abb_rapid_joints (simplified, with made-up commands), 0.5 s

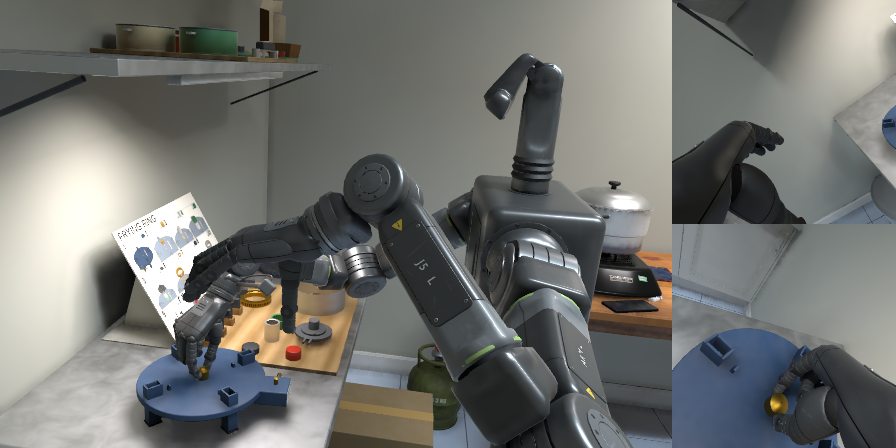R joints 54 3 -45 69 50 -71 -18, 552 61 935, 0 0 -100, 50 86 0, 8, tips 8 30 125, 23 61 125, 6 45 70, -10 41 62, -22 40 56. L joints 11 81 28 133 75 -83 38, 372 364 1222, 30 0 -95, -95 0 -30, 96, tips 15 12 123, 21 -106 124, 4 -106 125, -13 -107 122, -28 -104 102. Torso joints 359. Base. Camera 182 963 1510, 13 -95 -28, -99 -16 5
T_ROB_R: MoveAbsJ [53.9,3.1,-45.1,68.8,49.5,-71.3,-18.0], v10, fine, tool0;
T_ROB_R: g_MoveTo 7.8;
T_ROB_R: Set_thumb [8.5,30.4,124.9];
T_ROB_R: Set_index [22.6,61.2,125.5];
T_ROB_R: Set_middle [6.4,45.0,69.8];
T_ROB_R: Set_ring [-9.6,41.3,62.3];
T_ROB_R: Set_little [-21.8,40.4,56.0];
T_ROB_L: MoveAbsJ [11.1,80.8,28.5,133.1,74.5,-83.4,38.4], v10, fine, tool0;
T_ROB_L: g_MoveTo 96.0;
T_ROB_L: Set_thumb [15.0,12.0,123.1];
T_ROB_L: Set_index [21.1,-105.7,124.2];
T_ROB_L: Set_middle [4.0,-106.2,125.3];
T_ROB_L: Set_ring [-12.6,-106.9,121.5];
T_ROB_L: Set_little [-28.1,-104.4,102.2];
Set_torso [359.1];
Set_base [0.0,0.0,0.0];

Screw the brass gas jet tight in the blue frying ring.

T_ROB_R: MoveAbsJ [53.8,3.2,-45.1,68.9,49.5,-71.4,-17.8], v10, fine, tool0;
T_ROB_R: g_MoveTo 8.6;
T_ROB_R: Set_thumb [17.1,27.8,124.8];
T_ROB_R: Set_index [15.0,64.6,125.3];
T_ROB_R: Set_ring [-9.6,41.2,62.0];
T_ROB_R: Set_little [-21.7,40.4,56.1];
T_ROB_L: MoveAbsJ [11.1,80.8,28.5,133.1,74.5,-83.4,38.3], v10, fine, tool0;
Set_base [-0.1,0.0,0.0];
